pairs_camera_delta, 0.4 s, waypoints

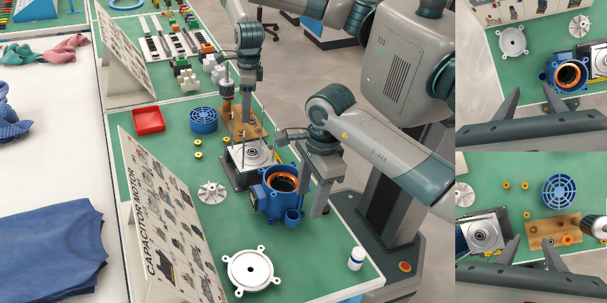R 58 -125 1201, -1 76 65, 2 -65 76, 58. L 185 113 851, 0 75 66, -27 -64 72, 62. Base. Camera 1621, 0 -75 -66

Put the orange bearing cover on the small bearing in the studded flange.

R: position x=+9 y=-61 z=+126 rotation rx=+0.4 ry=+13.6 rz=+11.1 | L: position x=+0 y=-1 z=+0 | base forward=+0 left=+0 turn_left=+0.0
